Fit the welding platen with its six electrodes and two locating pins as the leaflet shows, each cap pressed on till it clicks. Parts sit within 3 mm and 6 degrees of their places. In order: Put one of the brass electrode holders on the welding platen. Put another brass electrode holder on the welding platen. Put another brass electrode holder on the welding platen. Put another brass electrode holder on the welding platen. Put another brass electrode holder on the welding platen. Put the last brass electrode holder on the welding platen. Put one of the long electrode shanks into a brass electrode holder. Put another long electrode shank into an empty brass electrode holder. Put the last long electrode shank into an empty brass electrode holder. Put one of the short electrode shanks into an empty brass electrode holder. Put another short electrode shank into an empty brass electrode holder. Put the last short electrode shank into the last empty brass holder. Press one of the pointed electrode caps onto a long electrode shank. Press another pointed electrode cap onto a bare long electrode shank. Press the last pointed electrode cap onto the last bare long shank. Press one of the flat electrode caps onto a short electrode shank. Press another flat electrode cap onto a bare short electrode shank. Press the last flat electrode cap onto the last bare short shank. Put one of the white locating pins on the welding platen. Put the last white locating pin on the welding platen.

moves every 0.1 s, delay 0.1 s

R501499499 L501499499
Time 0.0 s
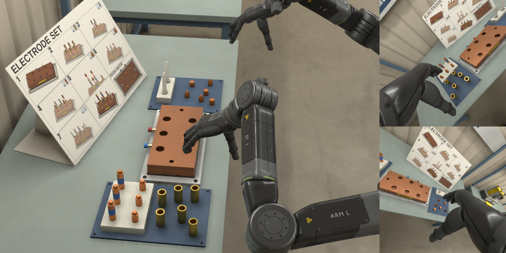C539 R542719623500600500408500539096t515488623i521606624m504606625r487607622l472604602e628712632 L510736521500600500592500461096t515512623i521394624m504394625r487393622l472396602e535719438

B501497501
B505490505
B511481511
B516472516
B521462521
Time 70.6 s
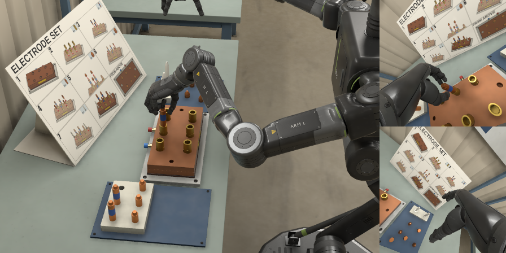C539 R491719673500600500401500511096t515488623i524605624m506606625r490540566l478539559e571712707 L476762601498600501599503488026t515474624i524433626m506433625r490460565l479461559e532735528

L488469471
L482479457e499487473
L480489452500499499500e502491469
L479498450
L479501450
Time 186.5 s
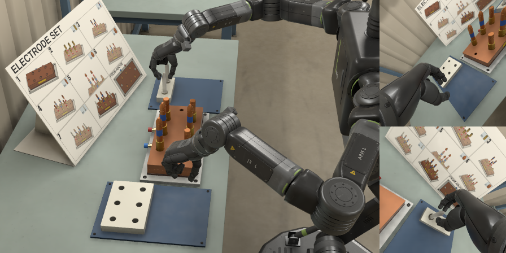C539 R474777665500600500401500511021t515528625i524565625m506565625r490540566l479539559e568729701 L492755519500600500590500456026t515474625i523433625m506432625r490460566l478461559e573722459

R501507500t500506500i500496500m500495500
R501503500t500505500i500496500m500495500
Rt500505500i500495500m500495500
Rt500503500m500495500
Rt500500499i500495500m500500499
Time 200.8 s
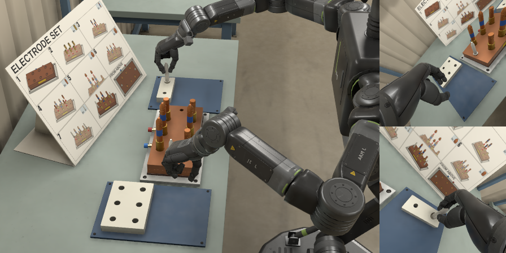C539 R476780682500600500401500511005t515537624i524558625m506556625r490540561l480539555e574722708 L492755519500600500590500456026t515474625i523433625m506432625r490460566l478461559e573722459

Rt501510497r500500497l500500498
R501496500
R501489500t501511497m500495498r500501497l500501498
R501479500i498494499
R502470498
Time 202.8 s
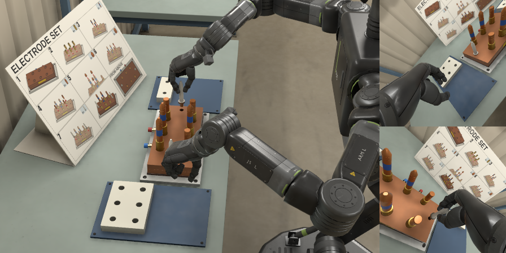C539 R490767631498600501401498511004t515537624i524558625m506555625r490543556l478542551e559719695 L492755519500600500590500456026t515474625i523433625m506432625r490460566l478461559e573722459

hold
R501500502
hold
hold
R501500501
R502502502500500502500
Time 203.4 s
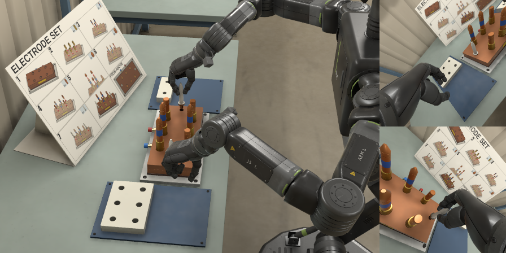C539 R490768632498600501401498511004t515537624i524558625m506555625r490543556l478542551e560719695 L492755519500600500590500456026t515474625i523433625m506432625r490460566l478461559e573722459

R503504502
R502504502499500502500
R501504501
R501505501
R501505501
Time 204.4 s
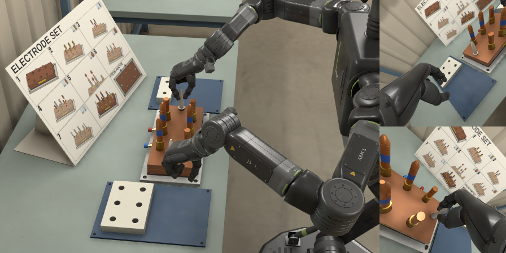C539 R490774632496600500401496511004t515537624i524558625m506556625r490543556l478542551e561723696 L492755519500600500590500456026t515474625i523433625m506432625r490460566l478461559e573722459

R501501500t500499500i500501500m500501500
Rt500499500i500502500m500501500
Rt500498499i500502499m500502499
Rt500498500i500503500m500503500
Rt500494500i500506500m500509500r500499502l500499502
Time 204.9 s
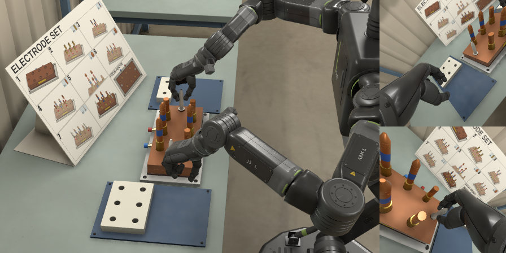C539 R490774632496600500401496511010t515534624i525561625m506558625r490543556l478542551e561723696 L492755519500600500590500456026t515474625i523433625m506432625r490460566l478461559e573722459

Ri499505500r500499504l500499503
Rt500495500i499503500m500505500r500497505l501498506
R502499501m501501500r500499506l500499504
R502499502l500500502
Rr500501503l500500502
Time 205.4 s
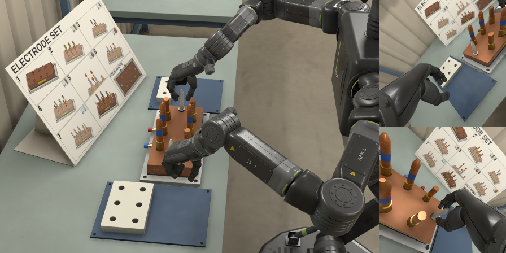C539 R490774632496600500401496511022t515528624i524566625m506565625r490540563l478540556e561723696 L492755519500600500590500456026t515474625i523433625m506432625r490460566l478461559e573722459

Rr500500502
Rr500500502
Rl501500502
Rr500500501
R501494501
R501487501l500499501
R501476501
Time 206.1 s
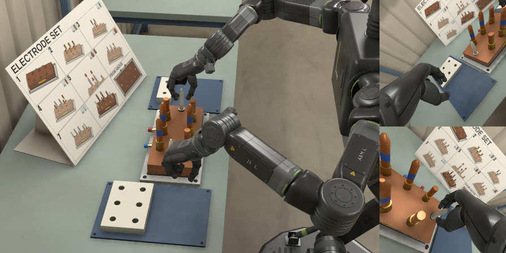C539 R490772632496600500401496511022t515528624i524566625m507565625r490540566l479539559e561722696 L492755519500600500590500456026t515474625i523433625m506432625r490460566l478461559e573722459

R502468501
R505461503
R510457506
R519458511
R528462516
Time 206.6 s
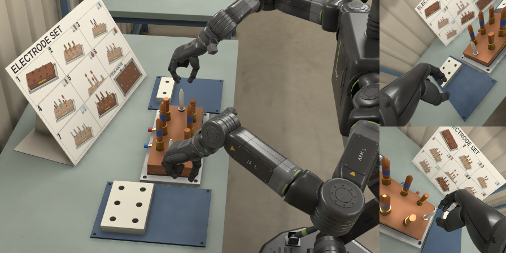C539 R494754634495600500401495511022t515528624i524566625m507565625r490540566l478539560e563713699 L492755519500600500590500456026t515474625i523433625m506432625r490460566l478461559e573722459

R534467521
R536470523e527485522
R535476522e528487521
R531483519e526491518
R524494514
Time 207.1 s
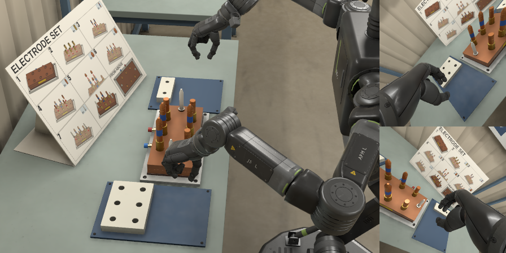C539 R510741645495600500401495511022t515528624i524566625m507565625r490540566l478539560e576707710 L492755519500600500590500456026t515474625i523433625m506432625r490460566l478461559e573722459

R516500509
R509504505
hold
hold
hold
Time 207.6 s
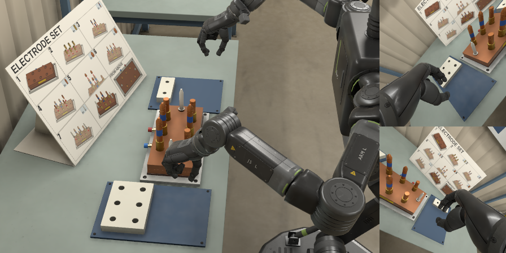C539 R514741647495600500401495511022t515528624i524566625m507565625r490540566l478539560e580707713 L492755519500600500590500456026t515474625i523433625m506432625r490460566l478461559e573722459

hold
hold
hold
hold
hold
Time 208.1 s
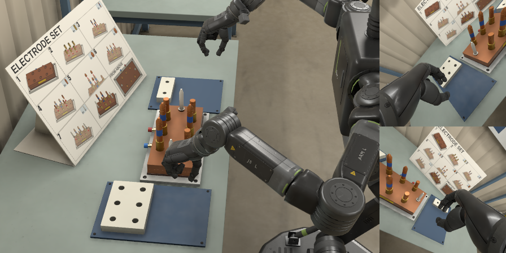C539 R514741647496600500401496511022t515528624i524566625m507565625r490540566l478539560e580707713 L492755519500600500590500456026t515474625i523433625m506432625r490460566l478461559e573722459

hold
hold
hold
hold
hold
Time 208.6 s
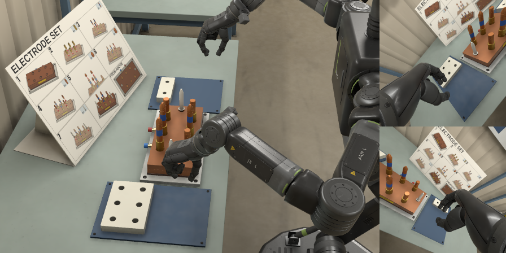C539 R514741647496600500401496511022t515528624i524566625m507565625r490540566l478539560e580707713 L492755519500600500590500456026t515474625i523433625m506432625r490460566l478461559e573722459

done
